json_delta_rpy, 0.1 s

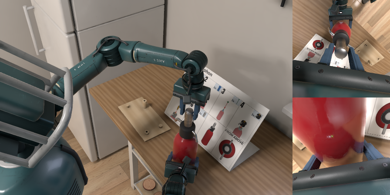R 536 190 64, 47 82 -32, 87 -50 0, 91. L 532 186 319, 0 -2 -100, -71 71 -1, 38. Base. Camera 210 -507 1075, 18 72 -67, 97 -24 0

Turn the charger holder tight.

{"right": {"grip": 0.73}, "left": {"rotation": {"roll": 0.1, "pitch": 0.2, "yaw": 11.7}}}
